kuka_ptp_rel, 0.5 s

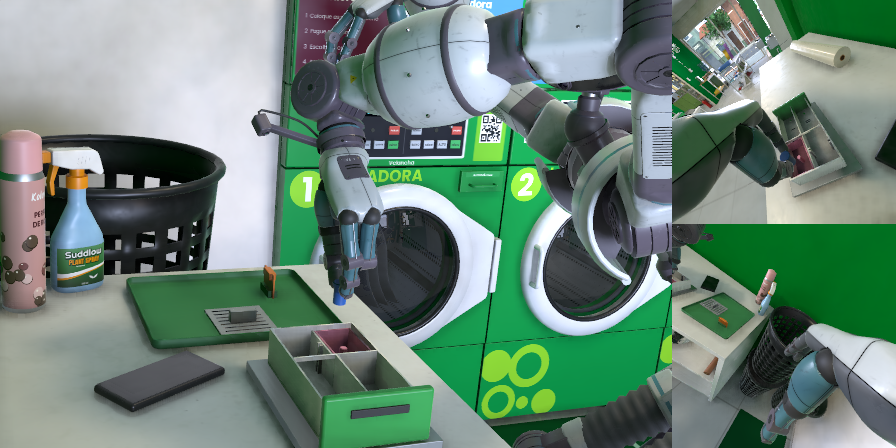R joints 149 56 -62 120 101 -95 44, 554 -160 332, -1 0 -100, 90 44 -1, 119, tips 21 -14 152, 30 130 154, 6 130 155. L joints 18 132 17 114 105 -103 149, 571 490 132, -2 3 -100, 45 -89 -3, 5, tips 21 -41 153, 24 -76 154, 9 -56 79. Torso joints 280. Camera 562 1647 550, 2 -96 -28, -100 -4 7

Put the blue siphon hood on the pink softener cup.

R: PTP_REL {A1 0.01, A2 -0.01, A3 0.00, A4 0.05, A5 0.00, A6 0.00, A7 0.05}
L: PTP_REL {A1 -0.29, A2 -1.31, A3 -3.75, A4 0.81, A5 -2.07, A6 2.64, A7 0.95}
L: GRIP(0.0)
